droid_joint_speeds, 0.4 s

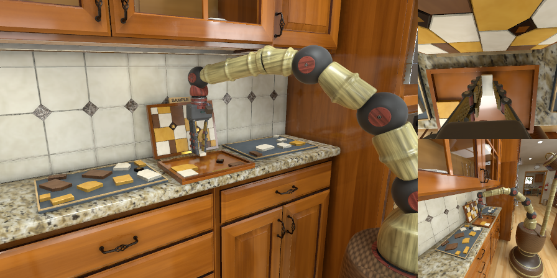R joints -4 29 16 56 0 79 23, 746 50 58, 1 1 -100, -33 -94 -1, 26. Torso joints 28. Base. Camera 39 847 351, 62 -75 -23, -77 -63 -2

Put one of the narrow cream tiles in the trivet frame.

[0.00, 0.00, 0.00, 0.00, 0.00, 0.00, 0.00, 0.84, 0.000, 0.000, 0.000, 0.000]
